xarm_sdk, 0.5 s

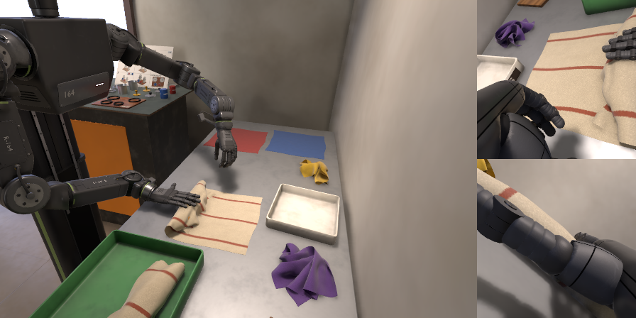R 403 0 790, 58 0 -82, 82 0 58, 81, tips 102 1 27, 22 123 78, 4 129 86, -15 120 83, -32 104 70. L 478 163 912, -26 0 -97, -69 70 19, 33, tips 13 -16 104, 18 -62 105, 3 -62 105, -11 -62 102, -23 -64 91. Base. Camera 755 -643 1383, -22 85 -48, 97 26 3
right.set_servo_cartesian([403.0, -0.4, 790.3, 144.7, 0.2, 90.1])
right.set_gripper_position(850)
right.move_thumb(102.4, 0.9, 26.6)
right.move_index(22.2, 123.4, 77.9)
right.move_middle(3.9, 128.8, 85.8)
right.move_ring(-14.8, 120.2, 83.5)
right.move_little(-32.3, 104.4, 69.9)
left.set_servo_cartesian([478.5, 162.8, 912.1, 169.0, -10.4, -133.4])
left.set_gripper_position(345)
left.move_thumb(12.9, -16.5, 104.0)
left.move_index(17.7, -61.8, 104.8)
left.move_middle(3.0, -61.8, 105.4)
left.move_ring(-10.5, -62.3, 102.4)
left.move_little(-23.2, -64.1, 91.4)
base.move(0.0, 0.0, 0.0)

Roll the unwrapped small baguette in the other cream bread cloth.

right.set_servo_cartesian([420.9, 0.1, 792.5, 147.5, 0.4, 90.1])
right.move_thumb(102.0, 0.3, 26.4)
right.move_index(22.3, 120.9, 82.1)
right.move_middle(3.9, 128.2, 86.6)
right.move_little(-32.3, 103.0, 71.5)
left.set_servo_cartesian([478.6, 162.9, 912.0, 168.9, -10.4, -133.4])
left.move_thumb(12.9, -16.6, 104.0)
left.move_middle(3.0, -61.9, 105.3)
left.move_ring(-10.0, -61.9, 101.9)
left.move_little(-23.1, -64.1, 91.3)
base.move(0.0, -0.1, 0.0)
